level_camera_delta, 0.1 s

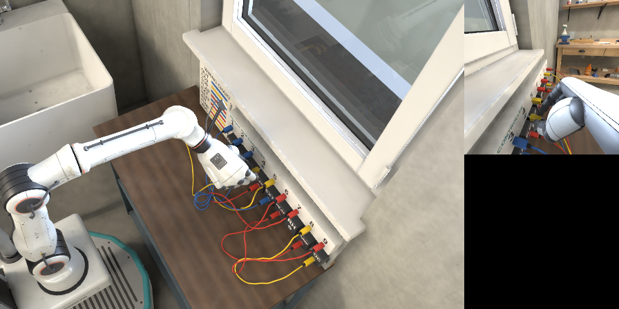R 128 1055 643, 51 80 31, 51 0 -86, 2, tips 24 49 176, 23 81 177, 10 64 88, -15 61 79, -31 60 72. Base. Camera 1248, 5 83 55, 100 -7 0

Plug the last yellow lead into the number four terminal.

R503501502500500500498t501507498i501494498m500500500r500500499l501500501 B500500500
